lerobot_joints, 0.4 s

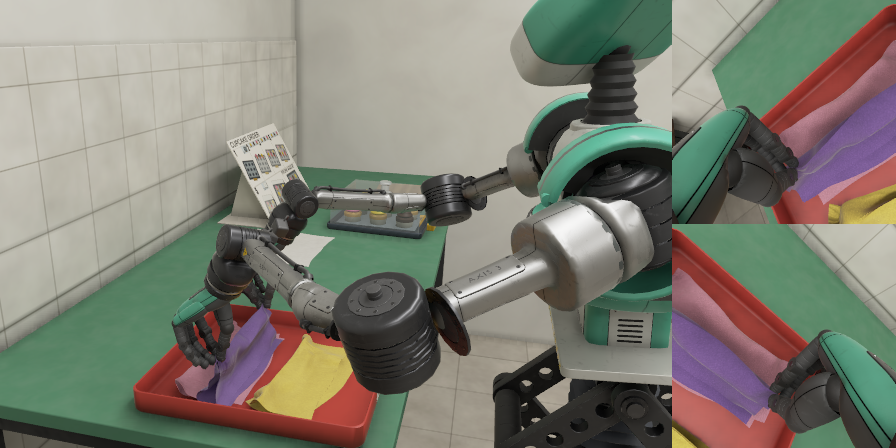R joints 60 26 -57 82 40 -75 38, 595 -88 85, -14 2 -99, 98 13 -14, 0, tips 16 31 123, 21 44 124, 5 43 124, -13 47 122, -28 49 109. L joints 70 34 -72 83 51 -68 44, 593 113 85, -15 -2 -99, -98 11 14, 0, tips 15 -35 123, 21 -47 125, 4 -44 124, -13 -47 121, -28 -49 109. Torso joints 280. Base. Camera 190 903 585, 24 -92 -30, -97 -25 2
{"right_j1.pos": 59.9, "right_j2.pos": 26.2, "right_j3.pos": -56.9, "right_j4.pos": 81.9, "right_j5.pos": 40.4, "right_j6.pos": -74.7, "right_j7.pos": 38.2, "right_grip.pos": 0, "right_thumb_x.pos": 16.0, "right_thumb_y.pos": 31.5, "right_thumb_z.pos": 123.0, "right_index_x.pos": 20.6, "right_index_y.pos": 44.3, "right_index_z.pos": 123.5, "right_middle_x.pos": 5.1, "right_middle_y.pos": 43.2, "right_middle_z.pos": 123.8, "right_ring_x.pos": -12.7, "right_ring_y.pos": 47.2, "right_ring_z.pos": 121.8, "right_little_x.pos": -27.9, "right_little_y.pos": 48.6, "right_little_z.pos": 109.4, "left_j1.pos": 69.8, "left_j2.pos": 33.9, "left_j3.pos": -72.0, "left_j4.pos": 83.4, "left_j5.pos": 51.2, "left_j6.pos": -67.7, "left_j7.pos": 43.8, "left_grip.pos": 0, "left_thumb_x.pos": 14.7, "left_thumb_y.pos": -34.9, "left_thumb_z.pos": 122.7, "left_index_x.pos": 21.5, "left_index_y.pos": -46.8, "left_index_z.pos": 124.5, "left_middle_x.pos": 4.1, "left_middle_y.pos": -44.4, "left_middle_z.pos": 123.8, "left_ring_x.pos": -12.6, "left_ring_y.pos": -46.9, "left_ring_z.pos": 121.5, "left_little_x.pos": -28.0, "left_little_y.pos": -48.7, "left_little_z.pos": 109.4, "t1.pos": 279.9, "forward.pos": 0.0, "left.pos": 0.0, "turn_left.pos": 0.0}

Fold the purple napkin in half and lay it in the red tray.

{"right_j1.pos": 61.0, "right_j2.pos": 22.7, "right_j3.pos": -57.3, "right_j4.pos": 73.9, "right_j5.pos": 41.1, "right_j6.pos": -72.3, "right_j7.pos": 34.9, "right_grip.pos": 0, "right_thumb_x.pos": 19.8, "right_thumb_y.pos": 64.3, "right_thumb_z.pos": 107.9, "right_index_x.pos": 17.7, "right_index_y.pos": 26.1, "right_index_z.pos": 113.2, "right_middle_x.pos": 5.0, "right_middle_y.pos": 35.9, "right_middle_z.pos": 119.4, "right_ring_x.pos": -12.7, "right_ring_y.pos": 47.9, "right_ring_z.pos": 121.8, "right_little_x.pos": -27.8, "right_little_y.pos": 48.6, "right_little_z.pos": 109.4, "left_j1.pos": 69.8, "left_j2.pos": 30.1, "left_j3.pos": -72.2, "left_j4.pos": 75.8, "left_j5.pos": 51.9, "left_j6.pos": -65.8, "left_j7.pos": 40.4, "left_grip.pos": 0, "left_thumb_x.pos": 19.9, "left_thumb_y.pos": -67.2, "left_thumb_z.pos": 106.7, "left_index_x.pos": 17.8, "left_index_y.pos": -26.2, "left_index_z.pos": 113.9, "left_middle_x.pos": 5.2, "left_middle_y.pos": -36.5, "left_middle_z.pos": 119.0, "left_ring_x.pos": -12.6, "left_ring_y.pos": -47.6, "left_ring_z.pos": 121.2, "left_little_x.pos": -27.9, "left_little_y.pos": -48.7, "left_little_z.pos": 109.4, "t1.pos": 279.9, "forward.pos": 0.0, "left.pos": 0.1, "turn_left.pos": 0.0}
